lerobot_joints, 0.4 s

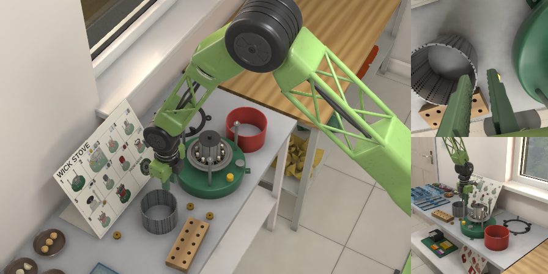R joints -6 49 106 0 25 5, 842 79 93, 0 0 -100, 1 -100 0, 21. Torso joints 609. Base. Camera 246 886 1445, 33 -57 -75, -86 -51 0
{"j1.pos": -5.7, "j2.pos": 48.6, "j3.pos": 106.2, "j4.pos": 0.1, "j5.pos": 25.4, "j6.pos": 5.1, "grip.pos": 20, "t1.pos": 609.3, "forward.pos": 0.0, "left.pos": 0.0, "turn_left.pos": 0.0}

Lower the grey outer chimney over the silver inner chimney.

{"j1.pos": -6.2, "j2.pos": 49.9, "j3.pos": 106.3, "j4.pos": 0.4, "j5.pos": 23.8, "j6.pos": 5.3, "grip.pos": 20, "t1.pos": 609.4, "forward.pos": 0.0, "left.pos": 0.0, "turn_left.pos": 0.0}
